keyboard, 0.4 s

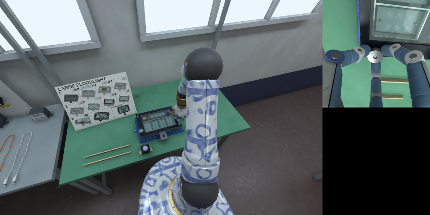R 116 721 494, 1 100 1, 14 -1 99, 20, tips 0 -19 146, 15 8 146, -16 9 146. Base. Camera 1605, 0 77 64, 100 0 0

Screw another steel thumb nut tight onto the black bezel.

> w1 i1 e50 x15 index 1 0 0 middle 0 0 -1
